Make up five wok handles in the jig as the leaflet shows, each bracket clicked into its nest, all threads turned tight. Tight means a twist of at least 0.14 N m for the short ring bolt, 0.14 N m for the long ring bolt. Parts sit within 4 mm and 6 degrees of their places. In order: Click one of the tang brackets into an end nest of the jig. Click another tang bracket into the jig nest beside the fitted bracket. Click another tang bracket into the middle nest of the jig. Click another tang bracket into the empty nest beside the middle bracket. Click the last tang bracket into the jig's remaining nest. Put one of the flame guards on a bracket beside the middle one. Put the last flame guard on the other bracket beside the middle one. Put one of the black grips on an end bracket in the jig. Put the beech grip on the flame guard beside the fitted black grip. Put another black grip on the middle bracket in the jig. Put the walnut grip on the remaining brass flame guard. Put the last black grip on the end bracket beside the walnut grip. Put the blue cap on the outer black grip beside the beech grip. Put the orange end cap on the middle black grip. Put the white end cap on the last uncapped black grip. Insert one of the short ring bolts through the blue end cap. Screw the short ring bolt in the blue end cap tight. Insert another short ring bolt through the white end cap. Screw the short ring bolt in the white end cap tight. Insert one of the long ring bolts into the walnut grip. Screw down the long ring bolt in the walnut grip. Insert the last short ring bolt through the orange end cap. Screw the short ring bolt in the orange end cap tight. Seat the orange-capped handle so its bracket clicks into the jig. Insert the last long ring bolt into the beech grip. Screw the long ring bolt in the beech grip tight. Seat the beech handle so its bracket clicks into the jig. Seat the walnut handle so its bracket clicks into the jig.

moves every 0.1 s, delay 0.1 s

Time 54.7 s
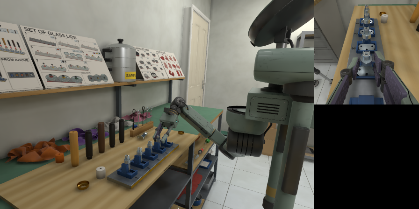C511 R505585469460555427413501549033e599602486

hold
hold
R502492502
R504478507
R504473513503507498500
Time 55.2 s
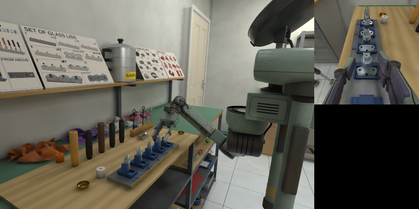C511 R505582469460555427413501549045e599602487

R501481518506517495500
R499490522509525493500
R498498523509529492500
R498503522508530491500
R498505522508531489500
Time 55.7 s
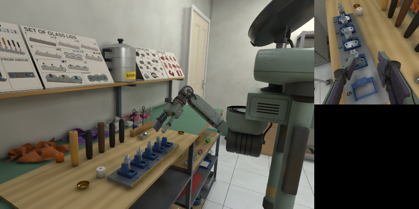C511 R505575480444569454438502578045e607590489

R498506522507531488500
R498505522505531488500
R498505523503532487500
R498505523502533486500
R498505522500533485500
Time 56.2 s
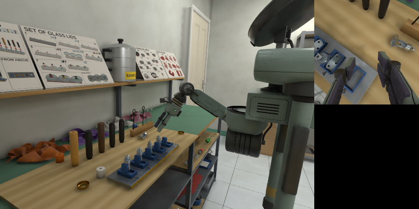C511 R504578494450587499500502600045e614569491

R499505522498533485500
R499505523497533486500
R499505524495535486500
R498504522492535486500
R497505521491535487500e470468504
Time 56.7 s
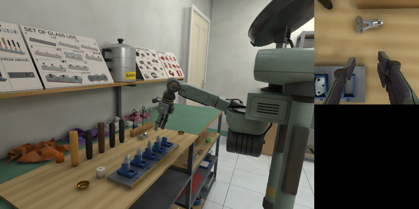C511 R504581506481597512561502579045e601550496

R495505521490536489500e472467501
R493504520488536491500
R489505519487536492500e468484501
R486506518486536494500e468486500
R484504517485536497500
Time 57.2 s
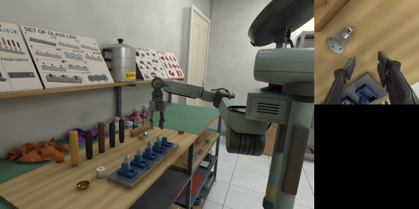C511 R500584516501600496596500529045e588539497

R482504515485535499500
R480504514486534500500
R479504512487531502500
R481504509490526503500
R486503506493518503500
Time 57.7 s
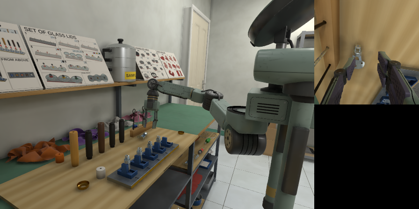C511 R489586524490595470594499466045e574542498

R491501504496512503500
R496500503498506502500
R498500501499503501500
hold
hold
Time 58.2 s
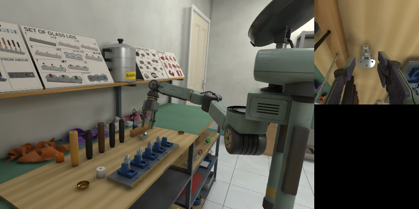C511 R486586526482593467587500451045e572544498

R500500500
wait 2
R498512498500498500500
R496523496500497500500
R496525494500497500500
R497520494
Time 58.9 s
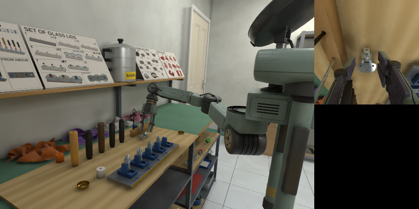C511 R485593524483593466589500454045e572547499

R498511496
hold
hold
hold
R500500501500500500460
R500500501500500500460
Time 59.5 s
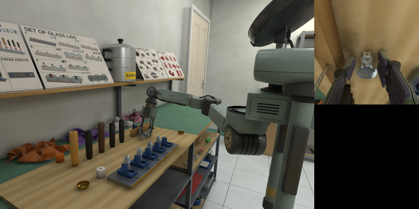C511 R484597523483593466589500455045e572550499

R500500500500500500460
R500500499500500500462
R500500500
hold
hold
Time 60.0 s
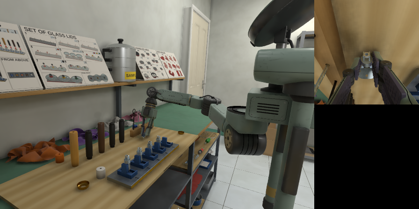C511 R484597523483593466589500455023e572550499

hold
hold
hold
R502493500501498500500
R505479500502495499500
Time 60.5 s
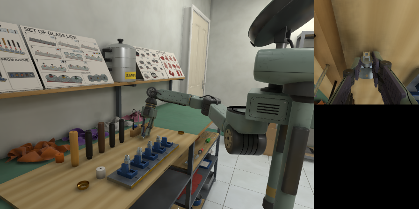C511 R484597523483593466589500455022e572550499

R511474501506486498500
R519482502511475497500
R525491502515468497500
R526494501516466498500
R523494499516465500500
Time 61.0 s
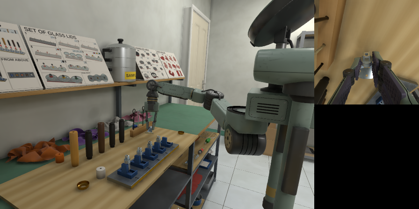C511 R493588524498598481600501495022e575541498

R520494496515465502500
R518494493515465504500
R514493490514465507500
R512494488513465509500
R510494486512465511500e543515494
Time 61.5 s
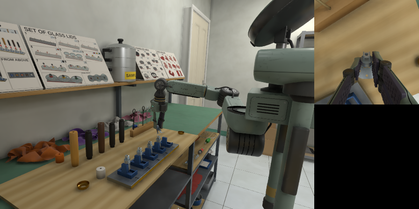C511 R503584520493599510581500558022e592537495

R509494485510465512500
R508494484508466513500
R507494483506466514500
R507494483504466515500
R507494483502467515500
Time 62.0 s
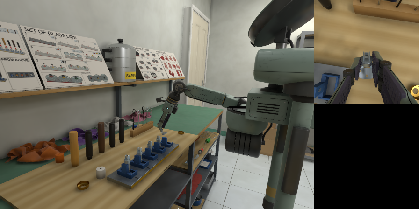C511 R507581511461591512529500596022e615549491

R506494483500468515500
R506495483499468514500
R507495483497468514500
R508494483495469514500
R507494484494470513500
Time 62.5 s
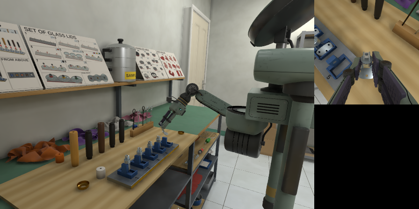C511 R511577502439576480469500595022e624571486

R507495483493469512500
R507495483492469510500
R507496484491472509500
R507496485490473508500
R505500487492478505500
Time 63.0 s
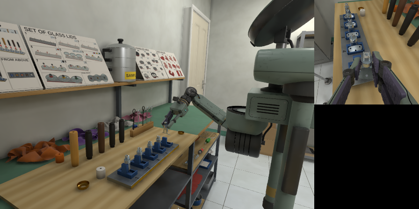C511 R515574493447557438424499565022e615584488

R501507489495486502500e487504504
R499510491497492501500e497500501
R499507496e503496500
R500504499500499500500e504495500
hold
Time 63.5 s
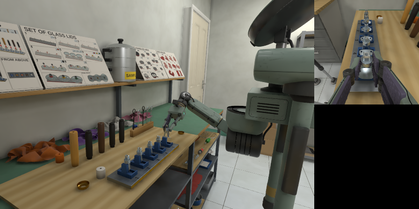C511 R516577489458550425413500549022e609586490

R500501500
hold
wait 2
R497504494
R494510489499501499500
R495514492
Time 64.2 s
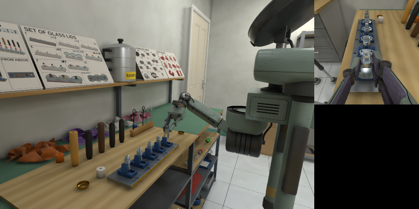C511 R515578488458550424413500548022e610586490

R499515498
R500512499501500500500
R499510498502500499500
R499510497503500498500
R498511497503500498500
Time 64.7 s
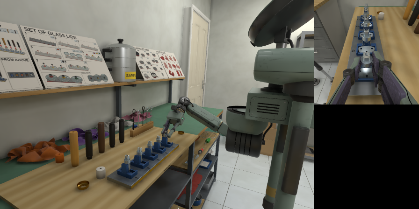C511 R514584486458551425413501549022e610590488

R498511497
hold
R498510497
hold
R498509497
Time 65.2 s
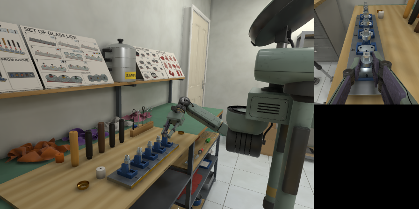C511 R514585486458552426413501550022e611590488

R499505498500499499500
R500501499498499500500
R500498500
R500496501
hold
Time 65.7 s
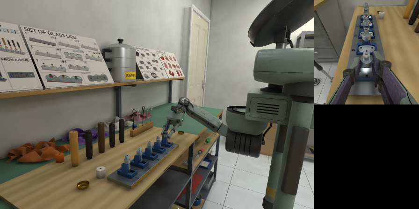C511 R514585486458551425413501549022e610591488

hold
R501495500499500501500
hold
hold
R501497501
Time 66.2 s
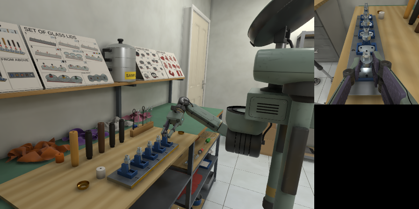C511 R514585486458551425413501549022e610590488

R501497501499500501538
hold
hold
R500502500
hold
hold
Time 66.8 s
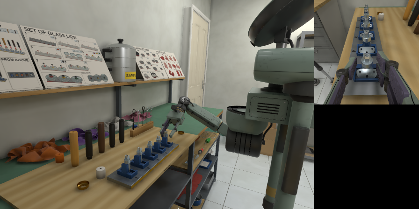C511 R514584486458550424413501549049e610590488

hold
hold
R500498501
R502487504
R505476510502500499500
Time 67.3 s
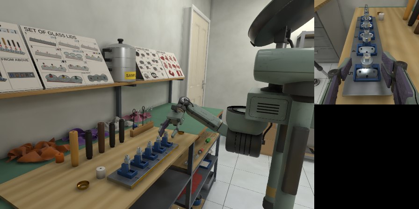C511 R514584486458550424413501549060e610590488

R511478522508500496500e501466510
R516488533514500492500e510446509
R518500540519501489500e515432505
R520509545523501487500e513432500
R521513545524501487500e506446498
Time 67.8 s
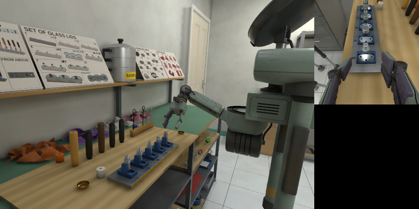C511 R521576500464568436413501550060e613567492

R521514546525501486500e505450494
R521514545525501487500e502458494
R522514546525501486500
R519512542523501487500
R516511538521501489500
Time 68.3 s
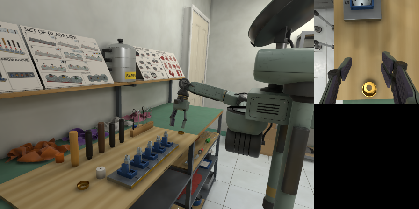C511 R533584524485595473414501552060e615543490

R512508528516500492500
R509506519511500494500
R505504511507500496500
R502502505
R501501502
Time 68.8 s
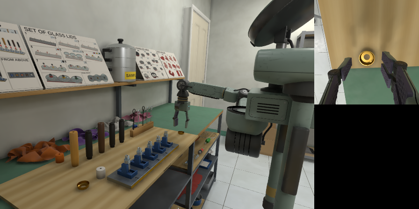C511 R539587538499600498415500552060e614538489

R500501501501500500500
hold
hold
hold
R501512501
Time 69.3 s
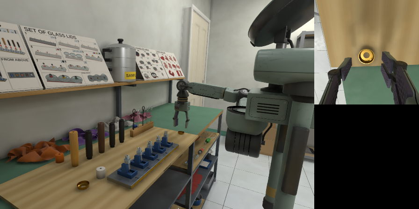C511 R540588539500600500415500552060e614538489

R501524502
R501527501
R500522500
R500513500
hold
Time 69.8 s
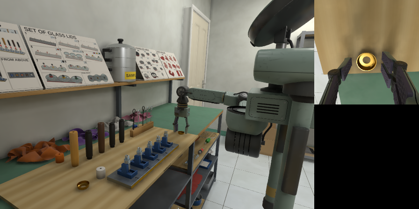C511 R540598539500600500415500552060e615542490

hold
hold
R500499500500500500460
R500500500500500500460
R500500500500500500460
R500500500500500500460
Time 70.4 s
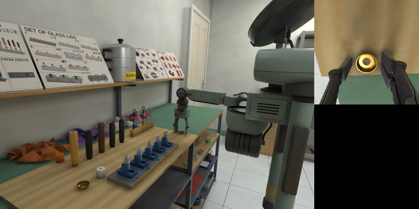C511 R540599539500600500415500552052e615543490

R500500500500500500460
R500500500500500500460
hold
hold
hold
